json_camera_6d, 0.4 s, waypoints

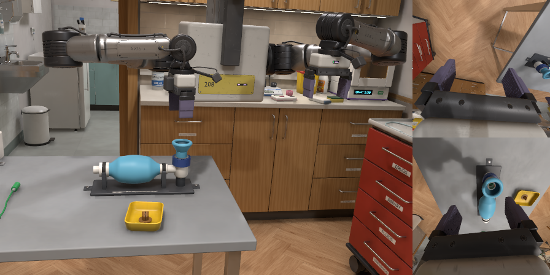R -73 -79 1116, -5 96 28, 36 28 -89, 87. L 326 -122 1073, -6 96 29, -97 2 -26, 94. Base. Camera 474, 6 -96 -29
{"right": {"position": [-0.073, -0.079, 1.116], "rotation": [0.931, -0.053, 0.361, 0.361, 0.276, -0.891], "gripper": 0.087}, "left": {"position": [0.326, -0.122, 1.073], "rotation": [0.256, 0.291, -0.922, -0.965, 0.021, -0.261], "gripper": 0.094}, "base": [0.000, 0.000, 0.000]}

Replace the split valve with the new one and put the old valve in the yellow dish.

{"right": {"position": [-0.077, -0.101, 1.127], "rotation": [0.931, -0.052, 0.360, 0.360, 0.282, -0.889], "gripper": 0.094}, "left": {"position": [0.326, -0.122, 1.073], "rotation": [0.256, 0.291, -0.922, -0.965, 0.022, -0.261], "gripper": 0.094}, "base": [0.000, 0.000, 0.000]}
